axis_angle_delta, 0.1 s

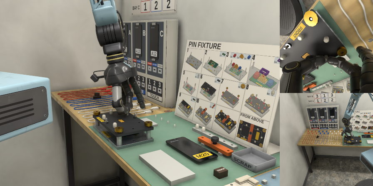R 629 39 59, 5 -19 -98, 97 26 0, 4, tips 0 -15 159, 30 95 176, 0 12 161, -30 95 176. Base. Camera -136 -481 350, 83 51 -23, 52 -85 0

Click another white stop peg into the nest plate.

position: 0.0 0.1 -0.1; rotation: 0.20 0.85 0.50 0.1; gripper: 0.0; thumb: 0.0 0.1 0.0; index: 0.0 0.0 0.0; middle: 0.0 -0.1 0.0; ring: 0.0 0.1 0.0
base: 0.0 0.0 0.0
